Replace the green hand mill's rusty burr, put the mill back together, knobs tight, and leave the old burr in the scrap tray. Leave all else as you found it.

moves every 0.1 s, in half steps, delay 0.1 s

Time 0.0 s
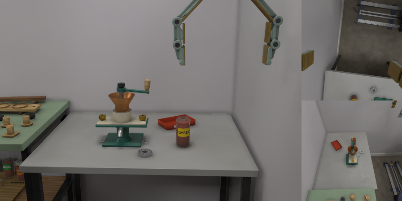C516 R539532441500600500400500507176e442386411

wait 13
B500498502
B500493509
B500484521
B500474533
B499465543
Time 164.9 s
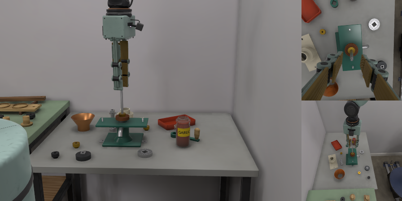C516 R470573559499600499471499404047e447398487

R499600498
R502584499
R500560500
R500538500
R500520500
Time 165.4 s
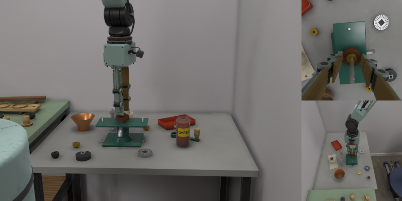C516 R470593559500600499471499404047e450410496

hold
R500502500
hold
R500500500
R500500500500500500460
R500500500500500500460
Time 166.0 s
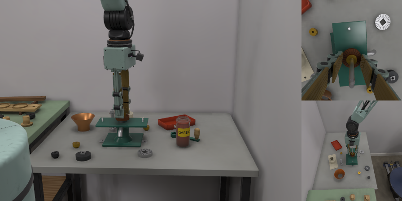C516 R470594558500600500471500404047e450411497

R500500500500500500460
R500500500500500500467
hold
hold
R500492500
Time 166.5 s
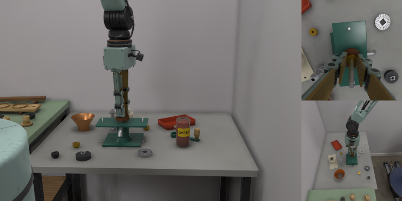C516 R470594558500600500471500404025e450411497

R500480500
R500456500
R500430500
R499408498
R500396500
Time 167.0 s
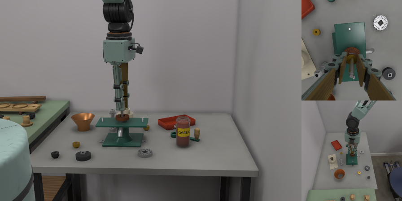C516 R470583559500600501471501404025e448401490

R500398500
R500406500
R499428491
R497460473497502499500
R496496450498504501500
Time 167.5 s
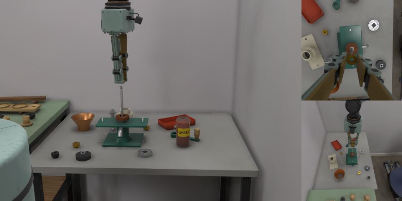C516 R470559557500600501471501404025e445388479

R495528429498506501500
R494548416500510500500
R491560416500512500500
R491568420497512499500
R495574425496512500500
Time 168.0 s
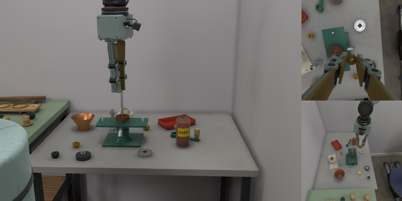C516 R469570537500600502463502407025e447386476

R496584434496512500500
R497588443498512501500
R494594454498512501500
R496598464500510500500
R498602475499510498500
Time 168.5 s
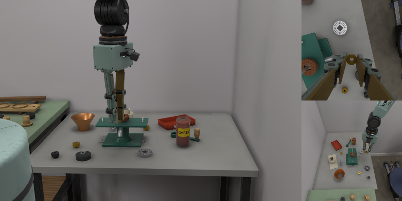C516 R467596521500600500452500412025e454400486

R499604484499512498500
R499594491500510500500
R501576497
R500552500
R500532500
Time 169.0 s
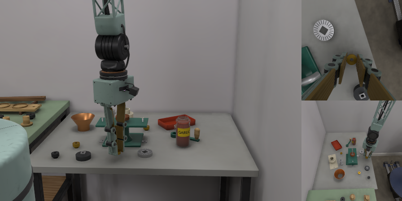C516 R467618518500600499447499415025e460418498

R500516500
hold
hold
R500502500500500500516
hold
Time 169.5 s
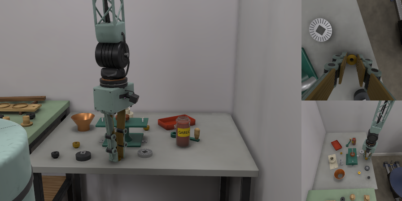C516 R467621519500600500447500415025e460420499

hold
hold
hold
hold
R500492500
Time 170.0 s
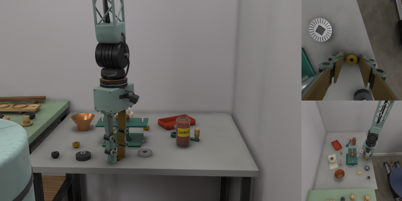C516 R467621519500600500447500415042e460420499

R500480500
R500456500500502500531
R500430500
R499408503500504500500
R500398507500508500500
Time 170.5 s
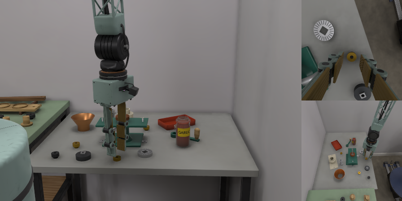C516 R467610519500600500446500416056e457408492

R501396516498512501500
R502396525498512501500
R503400538498512501500
R502406548498512501500
R504414562498514501500
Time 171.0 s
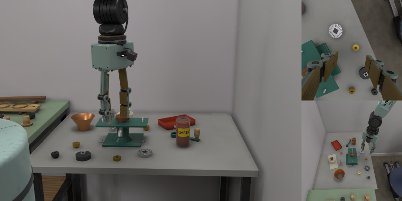C516 R468580527500600501436501423073e450389478

R506422572498514501500
R508430583498512501500
R508440590500512500500
R506452591500510500500
R506466587502508499500
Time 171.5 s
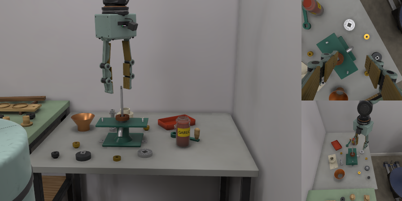C516 R469563546500600499428500430073e445386477

R506496569502506499500
R504528543
R502562522
R501588509
R501604502
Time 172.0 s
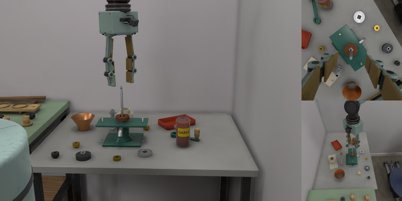C516 R470571559500600499426499433073e447397486

R500610500
R499598498
R499580498
R502556499
R500538500
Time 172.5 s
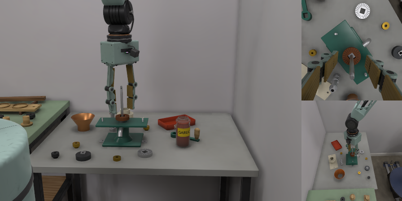C516 R470593558500600499426499433073e450411497

R500522500
hold
hold
hold
R500500500500500500460
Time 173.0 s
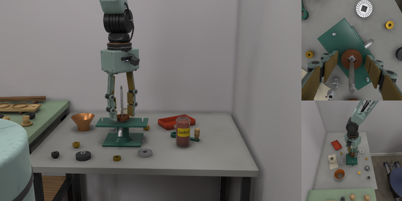C516 R470597559500600500426500433073e450413498

R500500500500500500460
R500500500500500500460
hold
R500500500500500500460
R500500500500500500460
R500500500500500500490
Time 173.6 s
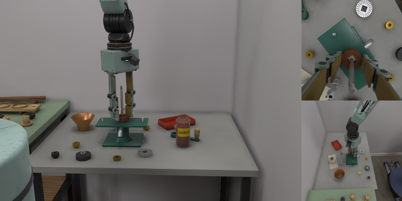C516 R470597558500600500426500433052e450413498

R500500500500500500490
R500494500500500500490
R500480500
R500452500
R500414500
R500388500
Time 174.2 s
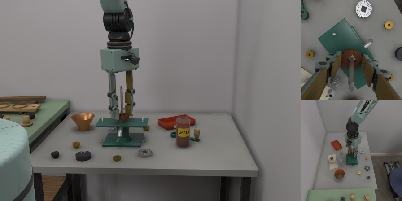C516 R470592559500600500426500433052e449407494

R500390500
R500396500
R499398498
R506420506
R519448514498502501500
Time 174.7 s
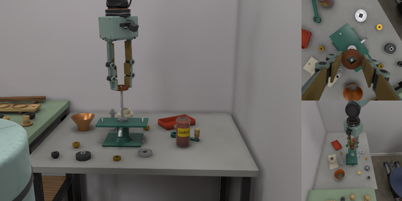C516 R470563559501600501426501433052e445391481

R538486530498504501500
R558518546500506500500
R570542557502508499500
R574554560502510499500
R574558557503512498500
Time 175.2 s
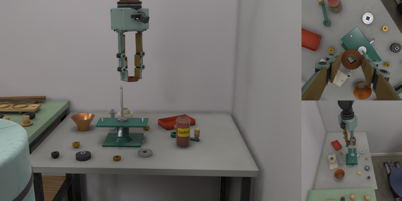C516 R483564569499600498423498437052e455403489

R573562558505512497500
R573564558505510497500
R572564556505510497500
R573564558505512497500
R573564558505512497500
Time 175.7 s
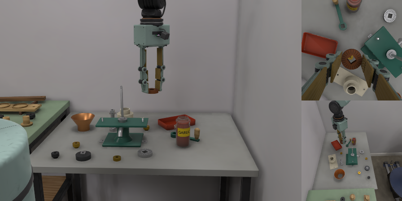C516 R503580585499600498417498445052e467428501

R573566558505512497500
R570568557505512497500
R565568553507510496500
R560570549507508496500
R545560537
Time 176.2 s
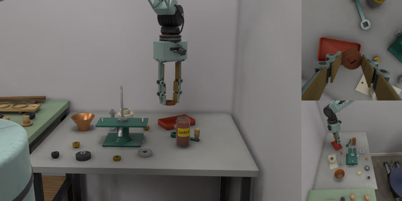C516 R521598599499600498411498454052e478458509

R526546522
R509526511
R502510503
hold
hold
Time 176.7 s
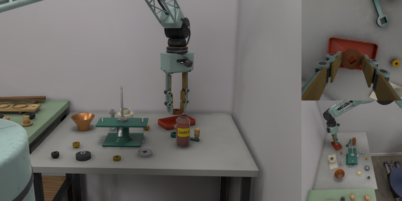C516 R526607604500600500411500455052e479465510

hold
R500510500
R500520500
R500538500
R500546500
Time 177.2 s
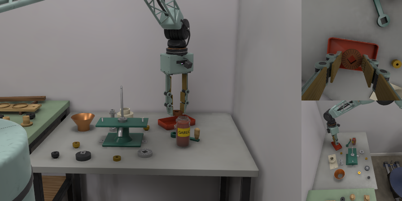C516 R526611603500600500411500455052e480469511

R500544500
R500532500
R501518502
R501512502
R500508500
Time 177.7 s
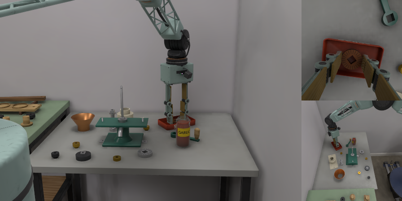C516 R526619604500600500411500455052e480475512

hold
hold
R499504498500500500514
hold
hold
hold
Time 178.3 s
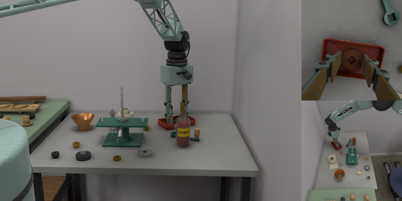C516 R526620604500600500411500455052e480475512

hold
R500500500
hold
hold
R500492500
